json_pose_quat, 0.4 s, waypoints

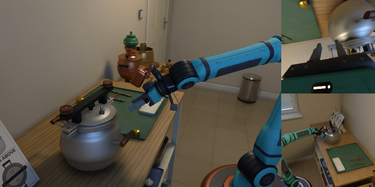R 629 231 188, 77 6 -63, -7 100 0, 44. Camera 414 994 601, 22 -88 -42, -97 -26 4
{"arm": {"position": [0.629, 0.231, 0.188], "rotation": [0.429, -0.031, 0.903, 0.016], "gripper": 0.044}}

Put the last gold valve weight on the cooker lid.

{"arm": {"position": [0.604, 0.172, 0.078], "rotation": [0.452, -0.040, 0.891, 0.022]}}
